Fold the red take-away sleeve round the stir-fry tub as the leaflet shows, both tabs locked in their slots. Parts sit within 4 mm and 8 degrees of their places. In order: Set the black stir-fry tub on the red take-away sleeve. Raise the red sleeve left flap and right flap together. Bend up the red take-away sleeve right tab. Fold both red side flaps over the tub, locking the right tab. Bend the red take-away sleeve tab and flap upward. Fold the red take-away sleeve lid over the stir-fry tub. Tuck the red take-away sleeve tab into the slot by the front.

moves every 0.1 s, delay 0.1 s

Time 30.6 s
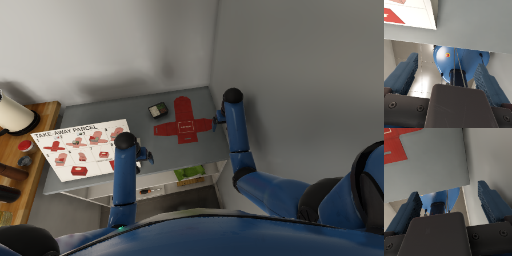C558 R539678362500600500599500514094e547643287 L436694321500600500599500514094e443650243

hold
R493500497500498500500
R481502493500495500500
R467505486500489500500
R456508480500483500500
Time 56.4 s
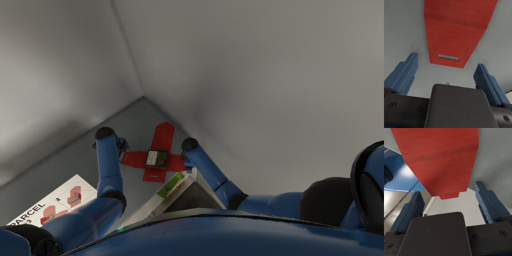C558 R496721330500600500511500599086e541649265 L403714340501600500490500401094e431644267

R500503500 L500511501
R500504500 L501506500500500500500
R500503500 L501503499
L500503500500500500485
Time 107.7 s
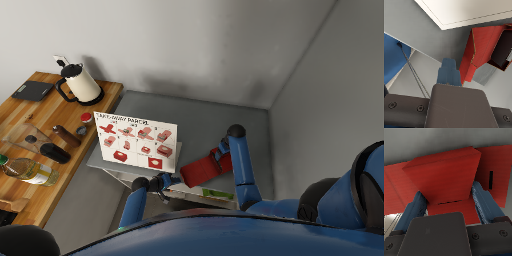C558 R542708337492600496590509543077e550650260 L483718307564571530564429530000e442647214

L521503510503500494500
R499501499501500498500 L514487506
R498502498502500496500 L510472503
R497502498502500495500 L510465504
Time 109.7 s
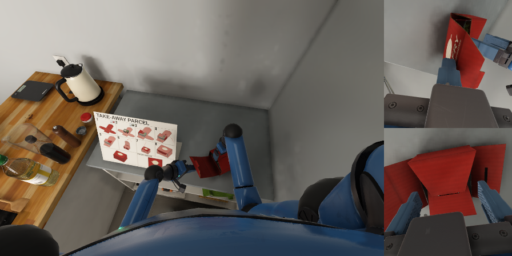C558 R541703337500600500589500546094e550650258 L502695316569565533558424528000e438648221

R516500506499475504490 L504498502500500500513
R522501508499467505500 L505497502
R526501510499461507491 L504497502500500500517
R528501511500458509500 L504497502
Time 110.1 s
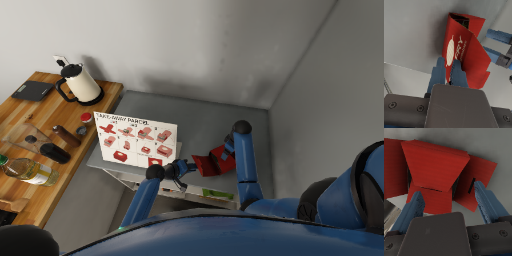C558 R549703340493600497561507579079e550650261 L504694317569565533558424528019e438649222

R529501512502456510493 L505498502500500500507
R529501511503456511500 L505498502
R527501510504459512493 L504498502500501500507
R524501509504465512500 L504498502
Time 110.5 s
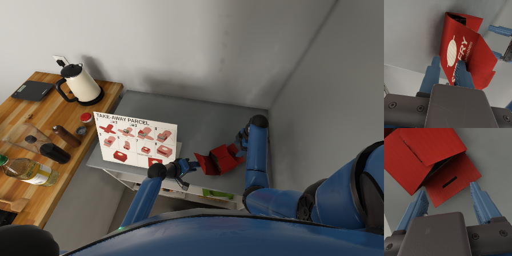C558 R560703344482598491506510599071e554648271 L505694317569565533558424528027e438649223

R521502508504471512495 L505499503500500500507
R516502506502480511500 L506500503
R510503504500488510495 L506501503500500500507
R505507503498495509500 L506501502
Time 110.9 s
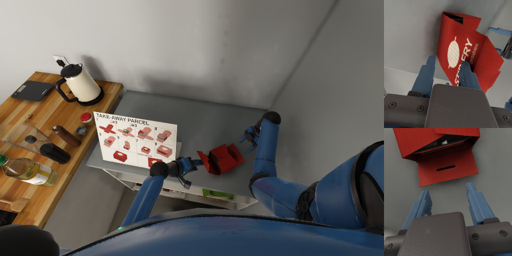C558 R570704348467593485460501592055e561644281 L508693319569565533559424527047e439649225

R503512502496499508496 L506501502500500499507
R502518501496500509500 L506502503
R501522500496500509496 L506501503500500500507
R500522500496500508500 L505501502
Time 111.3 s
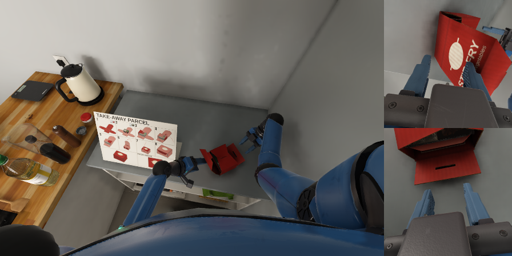C558 R571710349456587479457500590050e566640289 L510694320570564533558423527055e439649227

R500520500496500507500 L505501502
R500517499497500506500 L504501502
R500509499
hold
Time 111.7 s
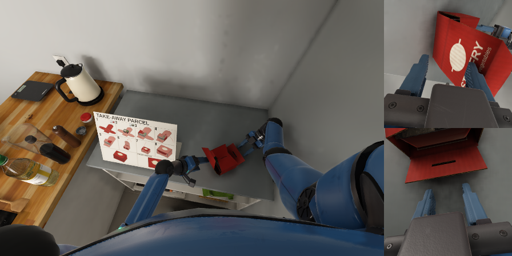C558 R571719348446580474457500590046e573632301 L512694321569564532558423527062e439650229

hold
hold
hold
R493498497499500501500 L505504502500500500518
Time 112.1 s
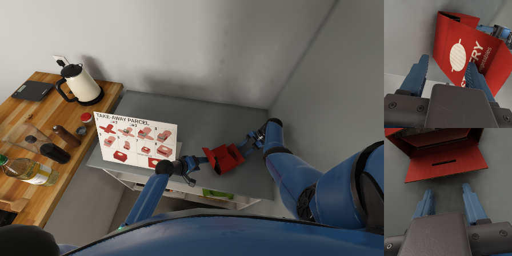C558 R571719349446580474457500590046e574632301 L512694321569564532558423527062e440650229

R486495495499500502500 L511508505500499500530
R485492494499500503500 L514509507
R487490494498500504500 L515508507
R489490494498500505500 L518506508
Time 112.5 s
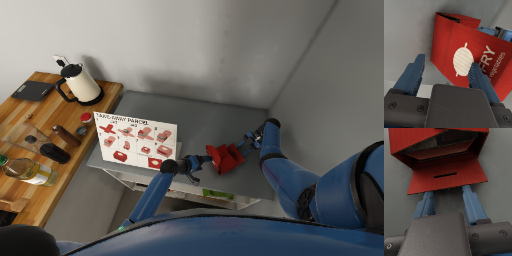C558 R567717347444578473457500590046e570635297 L516697323569564533558423528073e441650232

R489491494498500505500 L520505509
R490493495498500504500 L522506510499500502500
R490496495498500504500 L523508511498500504500
R489498495498500504500 L523512511498501504500
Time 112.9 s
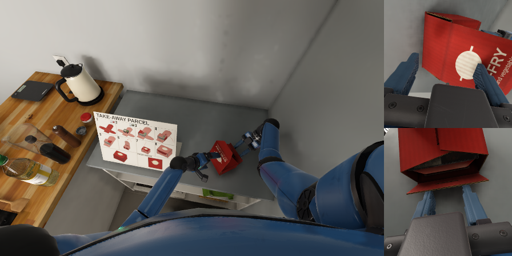C558 R561713344439573471457500590046e569637294 L526701328568566533559425529092e445650240

R489501495 L523514511498501504494
R491504496499500501500 L518511508498500504500
R493507496 L512507506498500505491
R495509497500500501500 L507508503497500508500
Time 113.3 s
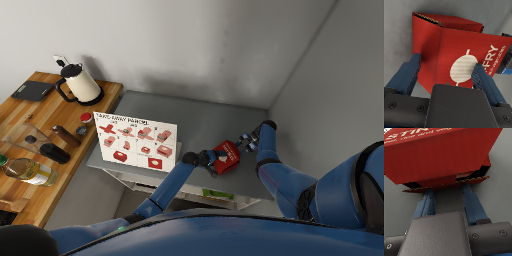C558 R558714342437571469457500590046e567638293 L535705331564570530563429530086e452649249

R496510498 L504507502496500510500
R499508499 L502506501495500511500
R500505500501500499500 L502505501495500510500
R500503500503500494500 L501503501497500506500
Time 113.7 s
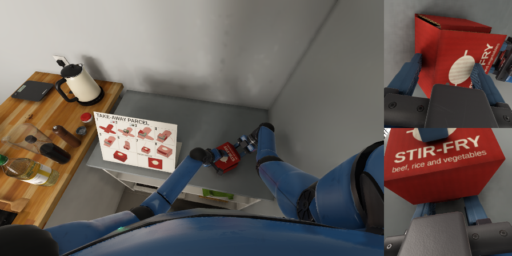C558 R556718342436571470457500590046e568637295 L537709333552581525574442535083e457647255

R500502500505500488500 L500501500
R499500499507500486500 L500500499500500500500
R499500499507500486500
R499500499507500485500
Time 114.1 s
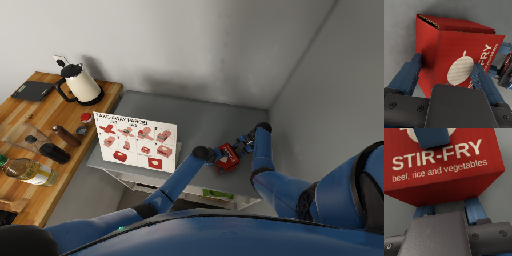C558 R556719342447581475457500590046e562642286 L537709333549584524576445536083e459646257

R499500500508500484500
R499499499507500485500
R499497499506500486500 L501503500499500501500
R499497500505500491500 L501503501498500503500
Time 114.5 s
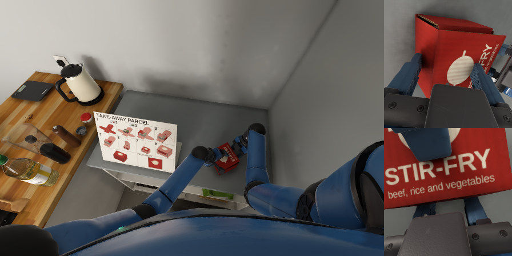C558 R557719342471595486457500590046e556647275 L537709333550583524575444536083e459647257

R499499500502500495500 L502503501498500504500
R499500500501500497500 L502503501498500504500
R499500500501500497500 L502504500498500504500
R499500500501500498500 L502503500498500504500
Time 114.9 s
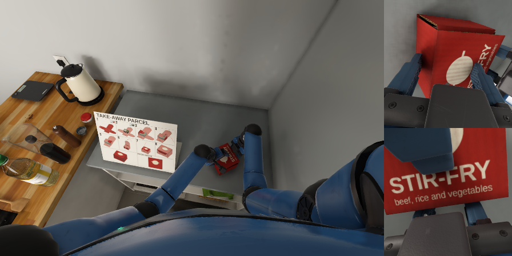C558 R557719342479597490457500590046e554648271 L537709333546586522578449537083e460646259

R499500500501500498500 L502502500498500504500
R499500500501500498500 L501502501499500503500
R499500499501500498500 L501502500499500503500
R500499500502500497500 L501502500498500503500
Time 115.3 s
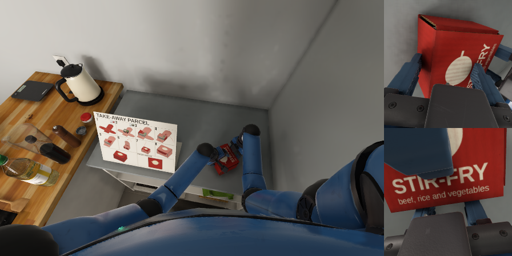C558 R557719342483598491457500590046e553648270 L538710333541589520580454538083e463645261

R500499500502500495500 L501502501498500503500
R500499500502500495500 L501503501499500503500
R500499500502500496500 L501503500499500502500
L501503500
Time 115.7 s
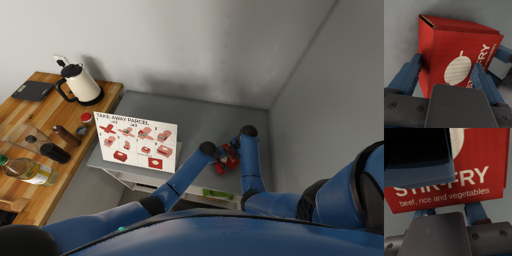C558 R557719342490599495457500590046e553649268 L538710333538591518582458539082e464644262

hold
hold
R507494502498500504507 L498496498502500496507
R516487505497501508525 L492487496504501492512
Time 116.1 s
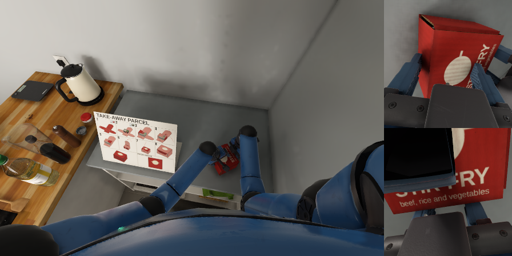C558 R558719342490599494457501590046e552649267 L538710333539590518582457539083e464644262

R524476510498501506500 L482475491
R529467512498500504540 L473467487499500501500
R527458512499500502531 L467464484496500509500
R521457511 L466467484494500514500
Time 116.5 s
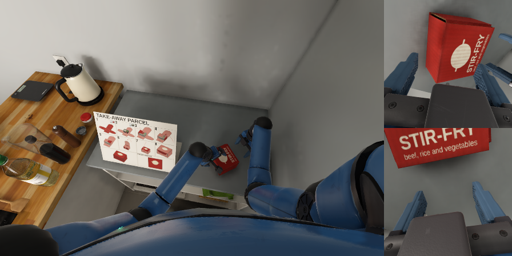C558 R569707347481598492458500591085e556647274 L529698328542589519580454537094e456648254

R511473507 L478480490495500510500
R503491502499500500500
L499499500
hold
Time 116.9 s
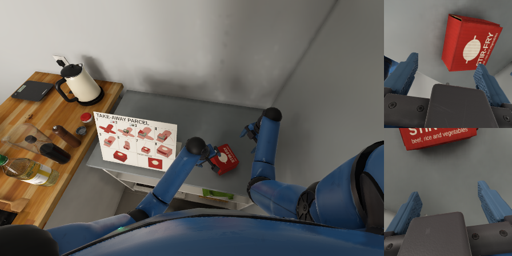C558 R573697349481598491458500591094e559646278 L521691325532594515585465539094e455648253

hold
hold
hold
hold
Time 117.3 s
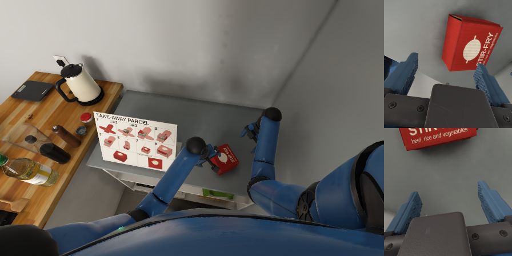C558 R573697349481598491458500591094e559646279 L521691325531594515585465539094e455648253

hold
hold
R500500500
hold
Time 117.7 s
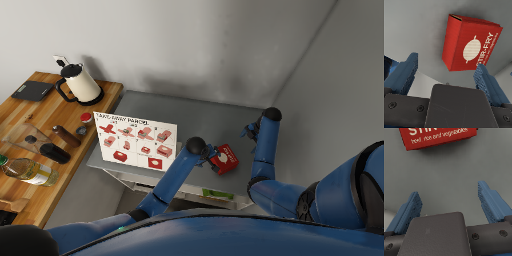C558 R573697349481598491458500591094e559646278 L521691325531594515585465540094e455648253

hold
hold
hold
hold
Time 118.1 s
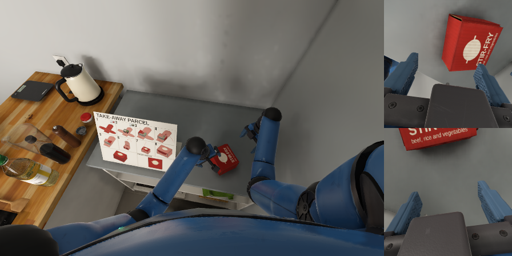C558 R573697349481598491458500591094e559646279 L521691325531594515585465540094e455648253

done
